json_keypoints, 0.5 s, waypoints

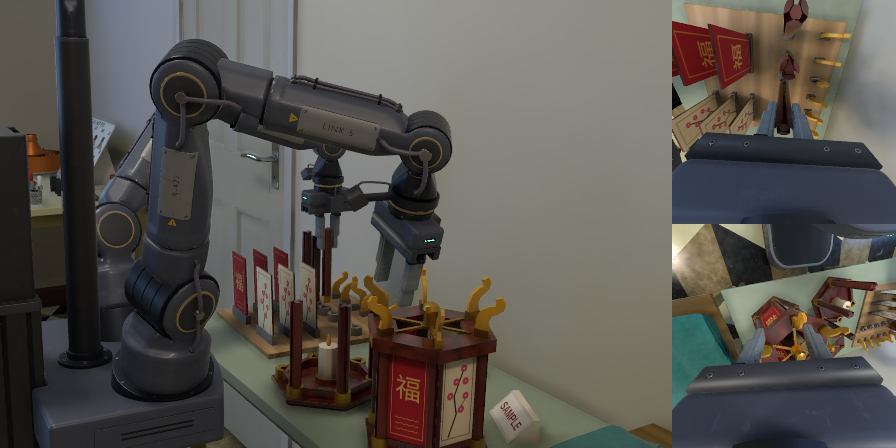R 322 -407 292, 1 29 -96, 1 96 29, 56. L 560 238 182, 0 -1 -100, 100 -1 0, 21. Base. Camera -312 -1381 642, 47 85 -22, 88 -48 2
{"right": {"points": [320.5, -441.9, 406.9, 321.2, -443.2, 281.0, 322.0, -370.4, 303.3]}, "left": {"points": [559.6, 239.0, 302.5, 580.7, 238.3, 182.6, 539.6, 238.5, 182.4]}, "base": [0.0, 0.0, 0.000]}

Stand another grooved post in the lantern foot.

{"right": {"points": [320.5, -442.6, 406.6, 321.2, -443.8, 280.7, 321.9, -371.1, 303.1]}, "left": {"points": [491.3, 80.2, 351.6, 501.0, 83.6, 231.6, 482.6, 75.8, 231.6]}, "base": [-0.1, -0.1, 0.000]}
